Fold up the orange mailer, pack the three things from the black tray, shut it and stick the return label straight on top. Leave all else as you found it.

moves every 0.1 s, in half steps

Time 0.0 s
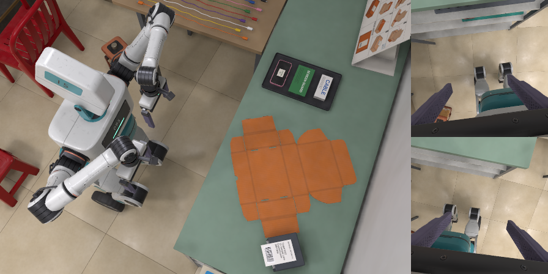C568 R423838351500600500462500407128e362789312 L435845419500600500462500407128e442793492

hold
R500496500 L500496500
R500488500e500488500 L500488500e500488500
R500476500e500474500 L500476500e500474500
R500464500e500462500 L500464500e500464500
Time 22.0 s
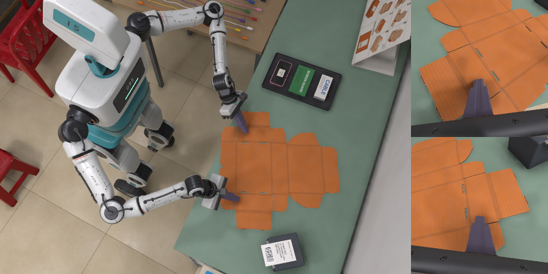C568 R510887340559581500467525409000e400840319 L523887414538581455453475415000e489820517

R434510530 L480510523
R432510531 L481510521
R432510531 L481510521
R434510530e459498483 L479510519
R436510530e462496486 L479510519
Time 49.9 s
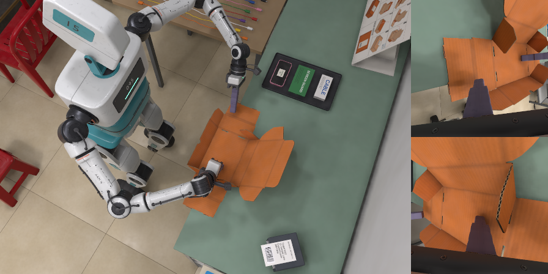C568 R496888375526581553465559427000e405844325 L509883437489577437469437429000e477818539

L440504552497510491500e451478556
L422506542499512491500
L423506530499512491500
L440510485498518487500
L464512441497522484500
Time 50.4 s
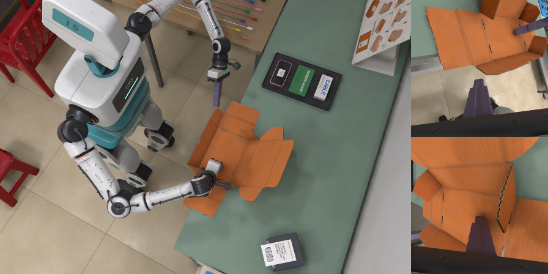C568 R496888375526581553465559427000e405844325 L492884443490577436455440434000e466813551

L503512432498524485500
L536506451499522483500
L552490462497520482500
L554478462497520482500
L544478453497522482500
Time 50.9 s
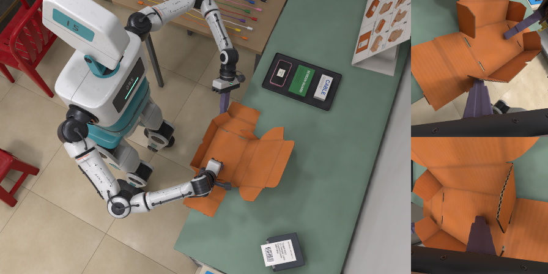C568 R496888375527581553465559428000e405844325 L500882428489577437431449449000e477819539

R497524501 L533482441495522482500
L516490436495520482500
L498498434498520480500e530504451
L477506438498522480500e524504457
L465514445496524480500e517508466
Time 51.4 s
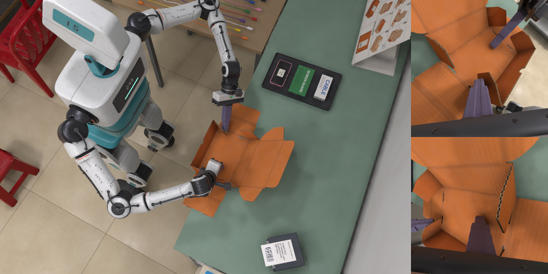C568 R496888375527581553465559428000e405844325 L500881411490577437414461467000e485821526

L452524460495524482500
L448524473497522482500
L466518487497512489500
L491504495497506497500
L514492502495514496500
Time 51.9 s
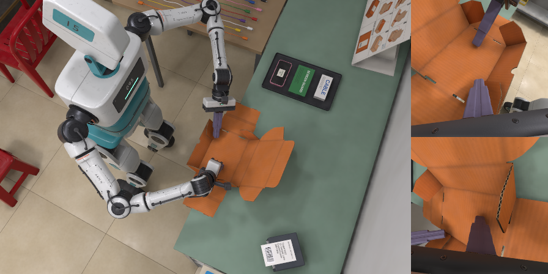C568 R496888375527581553465559428000e405844325 L491884407489576436406471481000e486823523

L533476502491524489500
L537458503488530486500
L529450503485532487500
L521448500485530489500
L515452492483528488500
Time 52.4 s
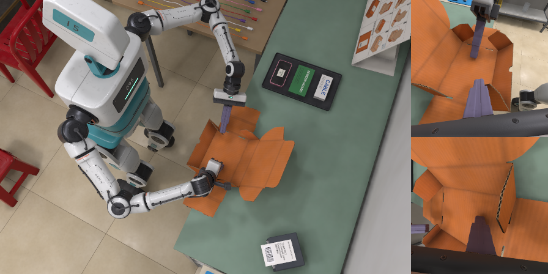C568 R496888375527581553465559428000e405844325 L498873407480570432402481508000e486822524

L508464469478526491500
L502480446475524494500
L498494432472520495500e507534456
L496498427468518494500e504540453
L494498427468520494500e503544444
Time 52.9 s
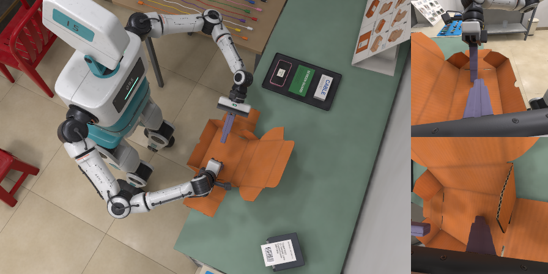C568 R496888375527581553465559428000e405844325 L498867391467552421406494535000e488830514

L494498433472518495500
L497498457482510497500
hold
hold
hold
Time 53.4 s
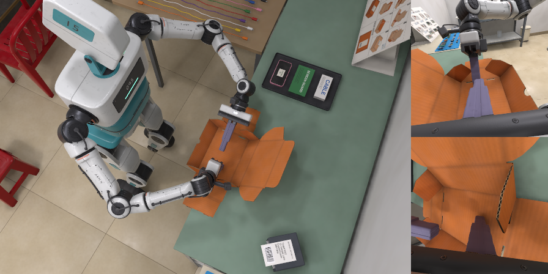C568 R496888375527581553465559428000e405844325 L497867384463544418409500541000e488836506

hold
hold
L504504499
hold
hold
L503502499
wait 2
L505510506500500500540
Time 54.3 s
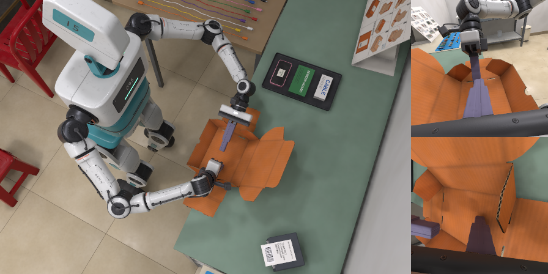C568 R496888375527581553465559428000e405844325 L497867384463544418409500541000e488836506

L507520511500500500540
L508524513499500502540
L507522511499502502540
L507520511500500500540
L505522512500500500540
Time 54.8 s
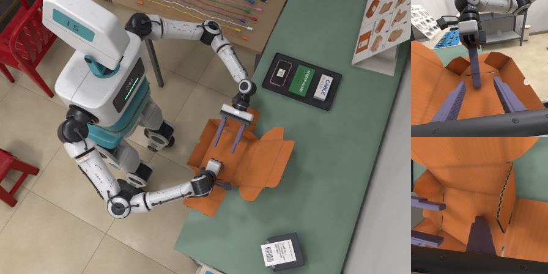C568 R496888375527581553465559428000e405844325 L499873388463544418409500541075e486838507

L507522513500500500540
L507524511500500500540
L505530506502500501521
L501538498
L500540494
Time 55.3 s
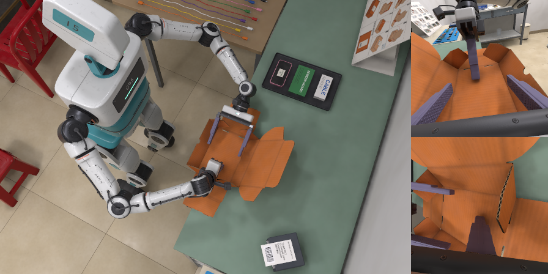C568 R496888375527581553465559427000e405844325 L499879389463544418409501542126e485841507

L499544496
L498544499
hold
hold
hold
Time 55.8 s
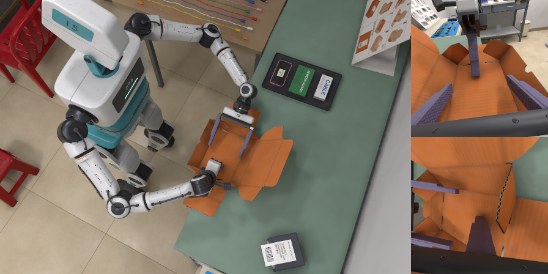C568 R496888375527580553465559428000e405844325 L500881389462548421409497541125e486840505

L493532496488502498460
L492534493488502498460e487524502
L490538493488500498460
L490540491
L488542490485502502460
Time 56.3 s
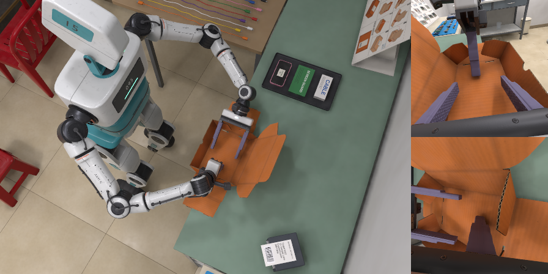C568 R496888375527580553465559427000e405844325 L499883387464549421409500542087e486840504

L488542490486502504460
L490538491489500507460
R496516499 L490540493491500510460
R491482495497500503500 L489536494490502512460
R486440491496500501500 L490528497490502512475
